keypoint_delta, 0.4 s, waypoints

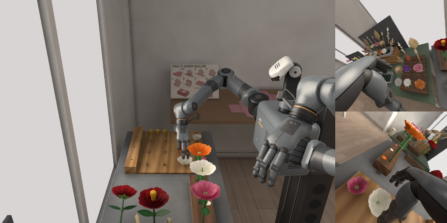R 87 809 1245, 0 100 0, -1 0 -100, 86, tips 16 -5 124, 28 98 125, 6 98 125, -13 40 66. L 273 438 599, 0 100 0, 80 1 60, 96, tips 17 13 122, 29 -106 123, 6 -107 125, -18 -107 121. Base. Camera 910, 0 42 91, 100 1 0

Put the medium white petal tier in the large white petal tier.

R501533501500500495500500504t500500500i500500500m500500500r500500500 L500500500 B500500500
